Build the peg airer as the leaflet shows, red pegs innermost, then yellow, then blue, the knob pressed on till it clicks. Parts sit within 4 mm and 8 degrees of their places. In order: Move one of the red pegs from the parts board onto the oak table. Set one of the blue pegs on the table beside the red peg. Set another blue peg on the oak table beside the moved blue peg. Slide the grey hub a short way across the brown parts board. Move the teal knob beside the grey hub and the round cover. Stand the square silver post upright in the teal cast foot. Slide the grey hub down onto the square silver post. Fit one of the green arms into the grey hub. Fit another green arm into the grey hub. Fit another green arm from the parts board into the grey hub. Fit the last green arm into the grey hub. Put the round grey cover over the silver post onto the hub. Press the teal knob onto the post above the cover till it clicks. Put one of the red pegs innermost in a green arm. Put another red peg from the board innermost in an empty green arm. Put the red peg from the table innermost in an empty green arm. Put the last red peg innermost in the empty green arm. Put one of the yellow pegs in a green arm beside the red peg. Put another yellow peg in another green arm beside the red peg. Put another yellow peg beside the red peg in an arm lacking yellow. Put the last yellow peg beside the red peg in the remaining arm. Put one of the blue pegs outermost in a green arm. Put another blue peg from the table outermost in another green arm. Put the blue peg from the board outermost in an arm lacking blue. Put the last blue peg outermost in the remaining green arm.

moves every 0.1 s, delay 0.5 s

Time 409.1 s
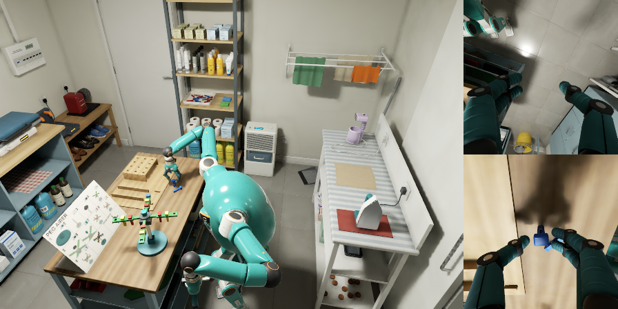C535 R399824642500600500599500484034t500474645i512525647m488525647e463743674 L464786412500600500513500401059t500539645i512463646m488463646e536748412

Rt500503499i500497499m500497499
Rt500507498i500495498m500494498
Rt500511495i500492496m500491496
R500487500i500492497
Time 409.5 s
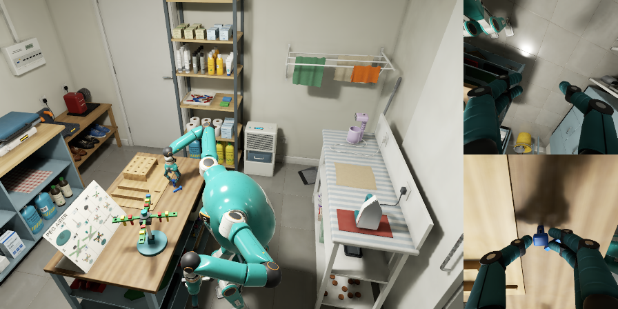C535 R399824642500600500599500484024t500479645i512520647m488519647e463743674 L464786412500600500513500401059t500539645i512463646m488463646e536748412

R499465500500499500500t500512495i500491497m500490496e509503501
R501452493500496500500t500512496i500490497e507505501
R504452482500492500500m500490497e501503501
R507460469500486500500e492500500
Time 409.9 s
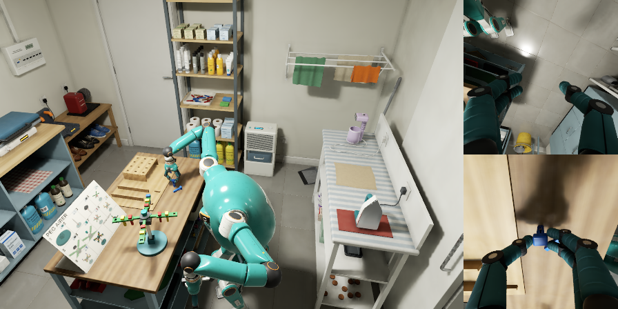C535 R399824642500600500599500484020t500480646i512517647m488517647e463743674 L464786412500600500513500401059t500539645i512463646m488463646e536748412

R509469457500481500500t500513496e481498498
R511476451501478499500e472497497
R512478450500477499500
R511478450500477500500
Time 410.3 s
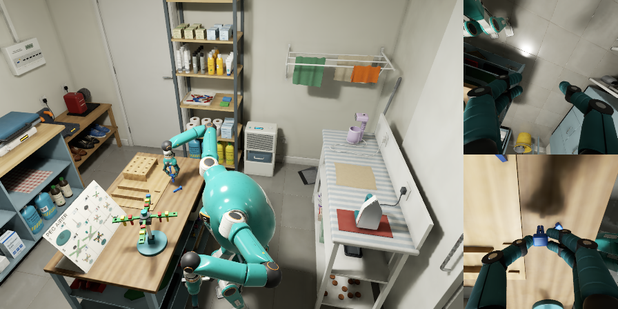C535 R399809640499600500599501488018t500481645i512517646m488517646e466745674 L464786413500600500513500401059t500539645i512463646m488463646e536748412

R511479450500478500500
R511479450500478499500t500511496i500491498
R511478450500478499500
R511478450499478500500m500491497
